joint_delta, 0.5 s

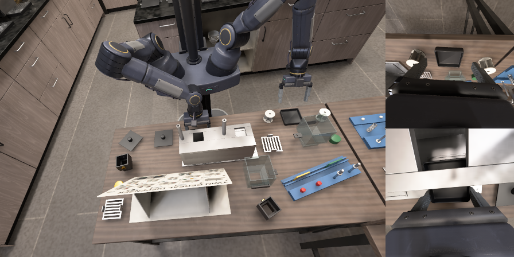R joints -2 61 31 116 91 -49 101, 395 -17 52, 19 0 -98, 0 -100 0, 90. L joints 31 28 -40 125 85 34 -149, 287 461 78, 45 -5 -89, 9 100 0, 110. Torso joints 572. Base. Camera 896 22 832, -56 -7 -83, 6 99 -13

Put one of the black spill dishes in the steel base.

R538540512424602488364490 B500500500
